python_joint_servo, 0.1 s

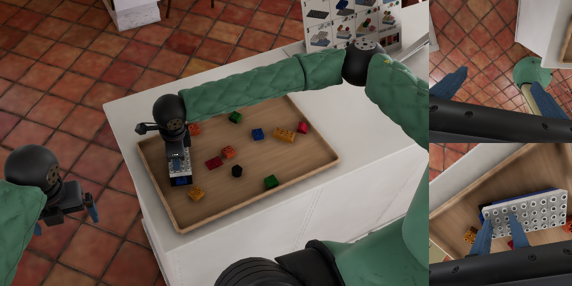R joints 79 1 -95 94 79 -85 11, 616 288 74, 0 0 -100, 99 -12 0, 29. L joints -53 70 62 137 86 -103 30, 407 561 229, 0 0 -100, 0 -100 0, 110. Torso joints 811. Base. Camera -48 360 1033, 58 -16 -80, -26 -97 1
right.servo_j([1.385, 0.023, -1.664, 1.639, 1.372, -1.482, 0.187])
right.gripper.move(0.029)
left.servo_j([-0.930, 1.222, 1.073, 2.394, 1.505, -1.797, 0.520])
left.gripper.move(0.110)
torso.move(0.811)
base.move(0.000, 0.000, 0.000)

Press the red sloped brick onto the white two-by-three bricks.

right.servo_j([1.397, 0.095, -1.667, 1.704, 1.377, -1.474, 0.220])
left.servo_j([-0.930, 1.221, 1.075, 2.397, 1.506, -1.799, 0.522])
